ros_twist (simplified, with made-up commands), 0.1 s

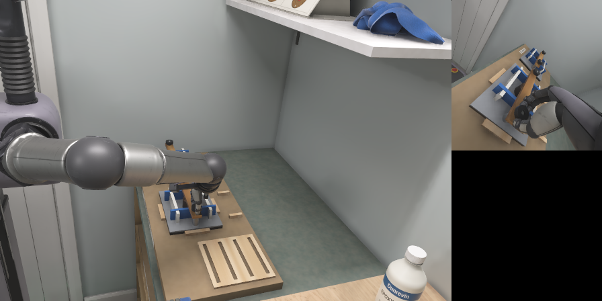R 460 -156 94, -1 -2 -100, 14 99 -2, 21, tips 13 24 104, 20 58 105, 5 56 105, -8 36 47. Base. Camera 236 -925 679, 31 84 -45, 95 -31 9

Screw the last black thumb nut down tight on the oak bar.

twist: {linear: {x: 0.000, y: 0.000, z: 0.000}, angular: {x: -0.04, y: 0.02, z: 1.84}}
gripper: {position: 0.007}
thumb: {thumb_x: -0.013, thumb_y: -0.049, thumb_z: 0.010}
index: {index_x: 0.005, index_y: 0.032, index_z: 0.005}
middle: {middle_x: 0.000, middle_y: 0.031, middle_z: 0.006}
ring: {ring_x: 0.000, ring_y: 0.000, ring_z: 0.000}
cmd_vel: {linear: {x: 0.000, y: 0.000}, angular: {z: 0.00}}
